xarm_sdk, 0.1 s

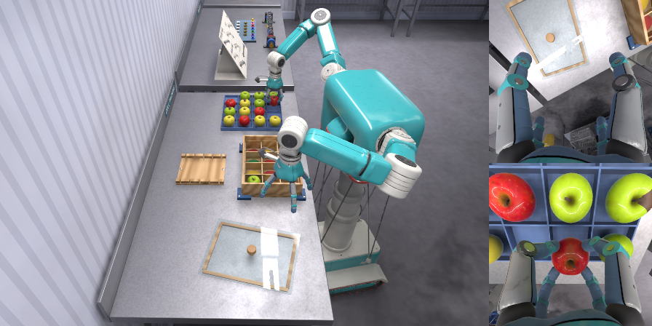R 267 -470 68, 0 0 -100, -84 -54 0, 46, tips 0 -29 122, 30 0 122, 0 31 123, -31 0 123. L 467 385 296, 0 0 -100, 0 -100 0, 126, tips 0 73 123, 73 0 123, 0 -73 123, -73 0 123. Base. Camera 730 1081 1067, -14 -73 -67, -98 20 0
right.set_servo_cartesian([266.8, -469.9, 68.1, -179.9, -0.3, -57.1])
right.set_gripper_position(313)
right.move_thumb(0.0, -28.9, 122.4)
right.move_index(29.7, 0.0, 122.5)
right.move_middle(0.0, 30.9, 122.7)
right.move_ring(-31.4, 0.0, 122.9)
left.set_servo_cartesian([467.0, 385.4, 295.5, 179.9, -0.1, 0.2])
left.set_gripper_position(850)
left.move_thumb(0.0, 72.7, 123.1)
left.move_index(72.8, 0.0, 123.1)
left.move_middle(0.0, -72.8, 123.1)
left.move_ring(-72.8, 0.0, 123.1)
base.move(0.0, 0.0, 0.0)

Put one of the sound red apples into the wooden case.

right.set_servo_cartesian([270.1, -461.2, 115.9, -179.9, -0.3, -57.1])
right.set_gripper_position(215)
right.move_thumb(0.0, -15.9, 117.8)
right.move_index(9.1, 0.0, 114.4)
right.move_middle(0.0, 9.5, 115.1)
right.move_ring(-8.9, 0.0, 114.4)
left.set_servo_cartesian([466.7, 385.7, 295.6, 179.9, -0.1, 0.2])
base.move(0.2, 0.0, 0.0)
